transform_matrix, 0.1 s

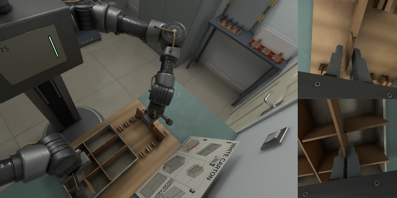R 486 -114 108, 0 0 -100, -4 -100 0, 2. L 526 274 69, 0 0 -100, -4 -100 0, 18. Base. Camera 675 -67 852, -28 48 -83, 71 69 16
right matrix: 0.999 -0.039 0.000 0.486 -0.039 -0.999 0.000 -0.114 0.000 0.000 -1.000 0.108; gripper: 0.002
left matrix: 0.999 -0.044 -0.001 0.526 -0.044 -0.999 0.001 0.274 -0.001 0.000 -1.000 0.069; gripper: 0.018
base: 0.000 0.000 0.000

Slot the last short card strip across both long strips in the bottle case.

right matrix: 0.999 -0.039 0.000 0.486 -0.039 -0.999 0.001 -0.115 0.000 -0.001 -1.000 0.087; gripper: 0.004
left matrix: 0.999 -0.043 -0.001 0.526 -0.043 -0.999 0.001 0.274 -0.001 -0.001 -1.000 0.069; gripper: 0.016
